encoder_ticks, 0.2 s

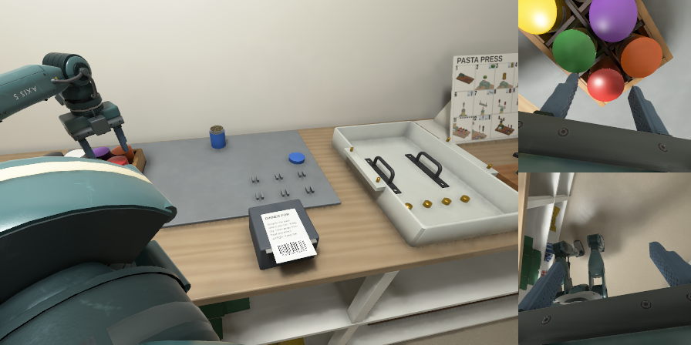R joints -17 141 42 88 -41 103 -149, 391 -279 400, 0 0 -100, 0 -100 0, 110. L joints 85 117 -83 85 -89 91 -118, 178 694 113, 2 3 -100, 100 6 2, 66. Torso joints 318. Base. Head 45 39. Camera 90 60 458, 55 55 -63, 70 -71 0
1857,3647,2531,3049,1577,3219,350,110,3011,3377,1104,3019,1038,3078,707,66,318,0,0,2048,2556,2491

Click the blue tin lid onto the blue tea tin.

1857,3647,2532,3048,1577,3219,350,110,2993,3324,1123,3069,1036,3074,763,66,318,0,0,2048,2555,2491
